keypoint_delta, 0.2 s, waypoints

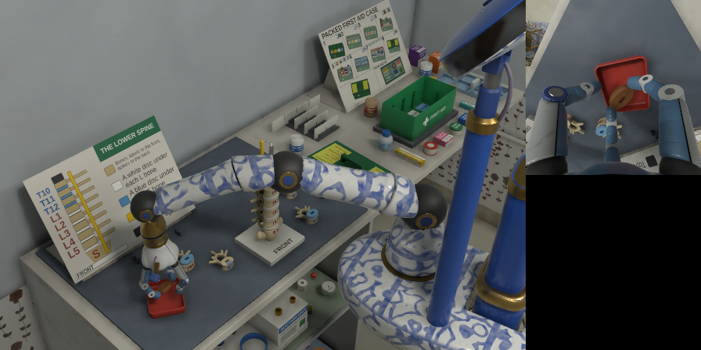R -241 1231 1148, 12 99 -5, -87 13 48, 47, tips 0 -28 144, 31 14 146, -30 13 146. Base. Camera 2102, 0 61 79, 100 1 0

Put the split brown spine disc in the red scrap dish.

R500516504487502504513499491t500499500i491499498m510498498 B500500500
